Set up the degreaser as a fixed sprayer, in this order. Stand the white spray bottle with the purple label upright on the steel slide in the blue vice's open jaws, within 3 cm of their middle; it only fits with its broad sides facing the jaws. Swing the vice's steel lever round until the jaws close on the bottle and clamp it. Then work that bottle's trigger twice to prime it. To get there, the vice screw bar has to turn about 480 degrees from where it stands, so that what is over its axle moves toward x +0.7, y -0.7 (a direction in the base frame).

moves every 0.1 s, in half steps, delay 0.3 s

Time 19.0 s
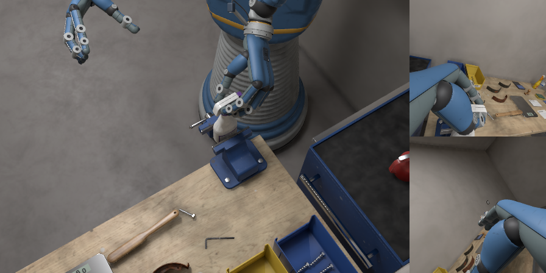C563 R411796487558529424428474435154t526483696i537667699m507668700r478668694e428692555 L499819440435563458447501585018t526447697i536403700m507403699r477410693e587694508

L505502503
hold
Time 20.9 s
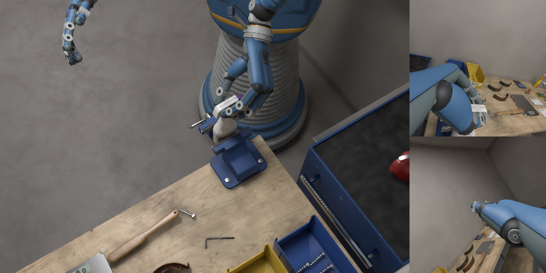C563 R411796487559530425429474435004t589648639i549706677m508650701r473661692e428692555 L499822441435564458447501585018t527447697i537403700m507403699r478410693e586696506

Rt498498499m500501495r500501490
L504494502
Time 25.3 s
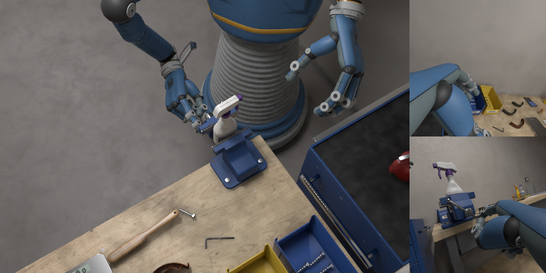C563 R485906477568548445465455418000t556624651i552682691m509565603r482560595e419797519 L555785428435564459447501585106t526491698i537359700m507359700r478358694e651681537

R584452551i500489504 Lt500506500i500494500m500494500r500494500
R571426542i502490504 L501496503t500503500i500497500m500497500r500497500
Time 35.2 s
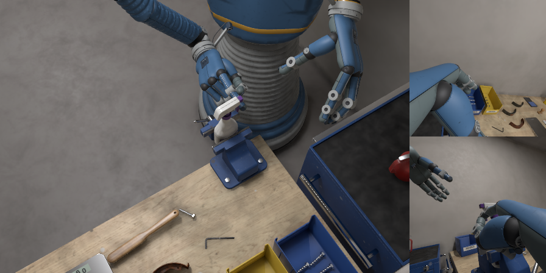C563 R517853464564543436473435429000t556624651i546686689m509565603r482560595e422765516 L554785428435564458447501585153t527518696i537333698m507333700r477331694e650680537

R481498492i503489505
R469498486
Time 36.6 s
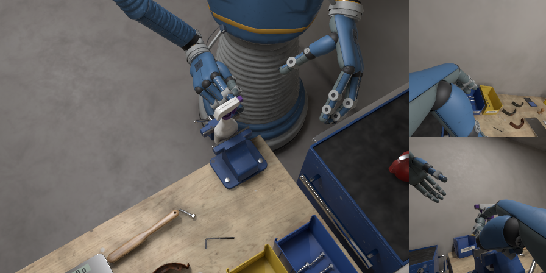C563 R511853460565542437475434429000t556624651i553668696m509565603r482560595e418761518 L554785428435564459447501585153t527518696i537333698m507333700r477331694e650680537

R492494498i494516494
R504494505i494516494
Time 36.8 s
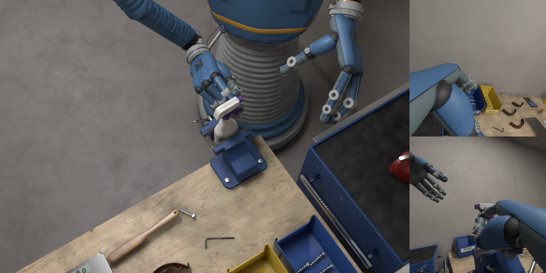C563 R511853460565543437475434429000t556624651i552669695m509565603r482560595e418761518 L554785429435564458447501585153t527518696i537333698m507333700r477331694e650680537

R519494515i494517493
R534492525i494516493
R538492539 L498496504
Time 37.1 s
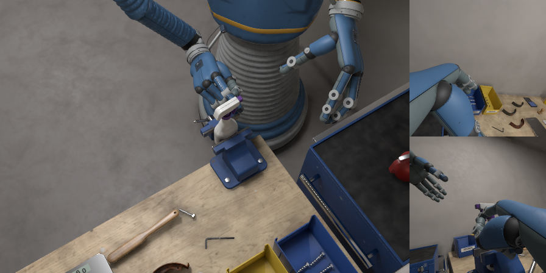C563 R511853461565543437475434429000t556624651i551671695m509565603r482560595e418761518 L554785429435564458447501585153t527518696i537333698m507333700r477331694e650680537

R522492557i498511495
R497494578i499506497
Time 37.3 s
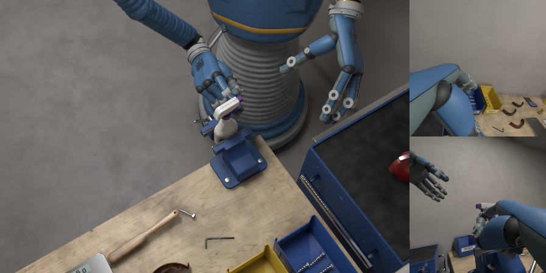C563 R513853462565543437475434429000t556624651i548676693m509565603r482560595e420763517 L554785429435564458447501585153t527518696i537333698m507333700r477331694e650680537

R473498597i503494503 L497496505
R461498599i504489505
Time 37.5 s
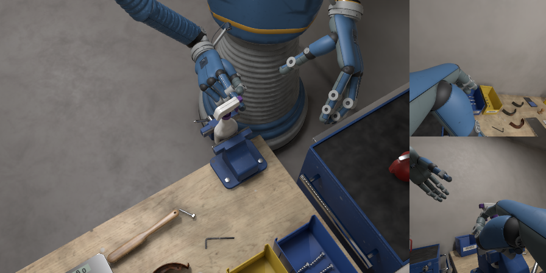C563 R516853464564543437474435429000t556624651i545685689m509565603r482560595e421764516 L554785428435564458447501585153t527518696i537333698m507333700r477331694e650680537

R461500586i504490504e447534528
R471500564e440532532
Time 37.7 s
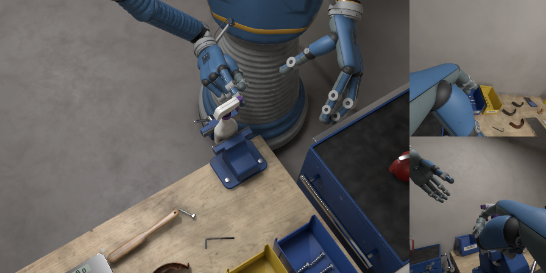C563 R517852468564543436473435429000t556624651i545688688m509565603r482560595e421765516 L554785428435564459447501585153t527518696i537333698m507333700r477331694e650680537

R482500538i501498501e451528528
Re470514518
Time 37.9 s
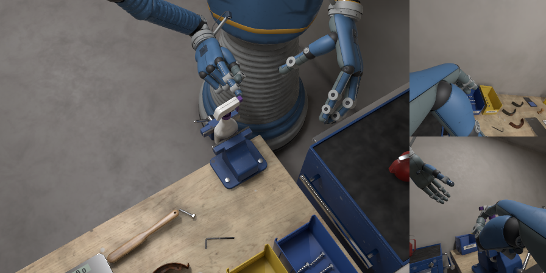C563 R513852478564543436472436429000t556624651i549679692m509565603r482560595e417768518 L554785429435564458447501585153t527518696i537333698m507333700r477331694e651680537

hold
hold
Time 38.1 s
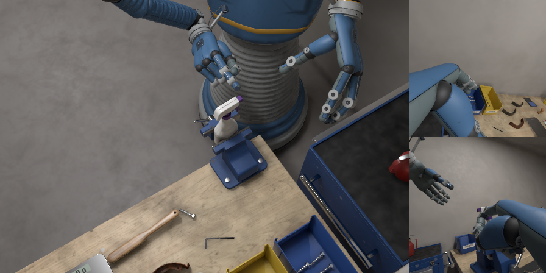C563 R510852483564543436472435429000t556624651i550676693m509565603r482560595e412771521 L554785429435564458447501585153t527518696i537333698m507333700r477331694e651680537

R501496503 L501496503
hold
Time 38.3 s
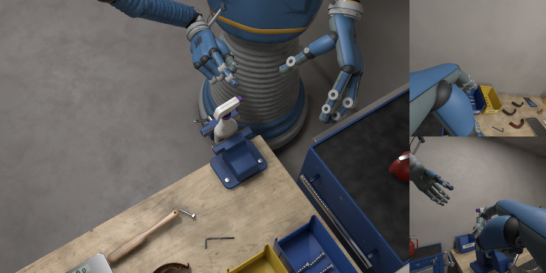C563 R510853484564542436472436429000t556624651i550676693m509565603r482560595e411772521 L554785429435564458447501585153t527518696i537333698m507333700r477331694e651680537

hold
hold
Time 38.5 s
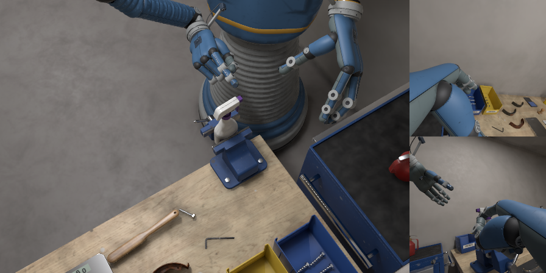C563 R510853484565542436472436429000t556624651i550676693m509565603r482560595e411772522 L554785429435564458447501585153t527518696i537333698m507333700r477331694e651680537

R499494506
hold
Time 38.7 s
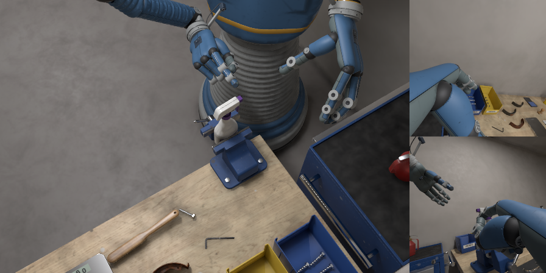C563 R510853484565542437472436429000t556624651i550676693m509565603r482560595e411772522 L554785429435564458447501585153t527518696i537333698m507333700r477331694e651680537

hold
hold
hold
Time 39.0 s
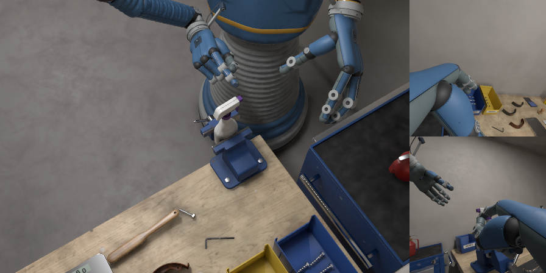C563 R510852485565542437472436429000t556624651i550676693m509565603r482560595e410772522 L554785428435564458447501585153t527518696i537333698m507333700r477331694e651680537

L498498504
Rt500498502i499500500
Rt498479524i496498502m500497516r500498506
Rt491441545i492494504m500513559r499496534
Rt481402544i489488505m499559586r497538586
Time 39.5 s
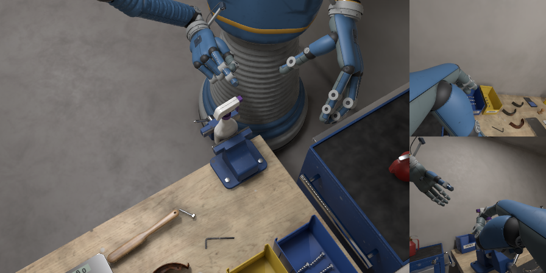C563 R510852485565542437472436429000t556624651i550676693m509565603r482560595e410771522 L554785429435564458447501585153t527518696i537333698m507333700r477331694e651680537

Rt479398522i491492503m503591570r496596588
Rt481423501i496497501m498584531r498601553
